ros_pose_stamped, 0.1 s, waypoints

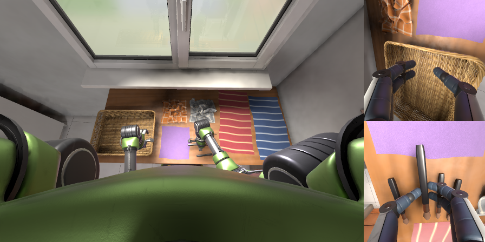R 287 -124 53, 5 -1 -100, 100 8 5, 11, tips 0 -14 144, 12 14 146, -12 14 146. L 311 236 161, 45 -4 -89, -89 -1 -45, 36, tips 0 27 146, 12 -26 146, -12 -26 146. Base. Head 0 69. Camera 87 0 1027, 36 0 -93, 0 -100 0
right_pose: {position: {x: 0.2873, y: -0.1244, z: 0.0526}, orientation: {x: 0.679, y: 0.733, z: 0.014, w: 0.022}}
right_gripper: {position: 0.0107}
right_thumb: {thumb_x: 0.0000, thumb_y: -0.0140, thumb_z: 0.1444}
right_index: {index_x: 0.0115, index_y: 0.0138, index_z: 0.1460}
right_middle: {middle_x: -0.0115, middle_y: 0.0138, middle_z: 0.1460}
left_pose: {position: {x: 0.3106, y: 0.2361, z: 0.1607}, orientation: {x: -0.687, y: 0.688, z: -0.179, w: 0.148}}
left_gripper: {position: 0.0355}
left_thumb: {thumb_x: 0.0000, thumb_y: 0.0271, thumb_z: 0.1457}
left_index: {index_x: 0.0115, index_y: -0.0255, index_z: 0.1463}
left_middle: {middle_x: -0.0115, middle_y: -0.0255, middle_z: 0.1463}
base: {forward: 0.0000, left: 0.0000, turn_left: 0.000}
head: {pan: -0.001, tilt: 1.200}

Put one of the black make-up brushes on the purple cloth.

right_pose: {position: {x: 0.2931, y: -0.0455, z: 0.0511}, orientation: {x: 0.679, y: 0.733, z: 0.016, w: 0.017}}
right_gripper: {position: 0.0000}
right_thumb: {thumb_x: 0.0000, thumb_y: -0.0078, thumb_z: 0.1420}
right_index: {index_x: 0.0115, index_y: 0.0085, index_z: 0.1443}
right_middle: {middle_x: -0.0115, middle_y: 0.0085, middle_z: 0.1443}
left_pose: {position: {x: 0.3112, y: 0.2360, z: 0.1604}, orientation: {x: -0.687, y: 0.687, z: -0.183, w: 0.150}}
left_thumb: {thumb_x: 0.0000, thumb_y: 0.0273, thumb_z: 0.1458}
left_index: {index_x: 0.0115, index_y: -0.0260, index_z: 0.1472}
left_middle: {middle_x: -0.0115, middle_y: -0.0260, middle_z: 0.1472}
base: {forward: 0.0004, left: -0.0002, turn_left: 0.000}
head: {pan: -0.010, tilt: 1.196}
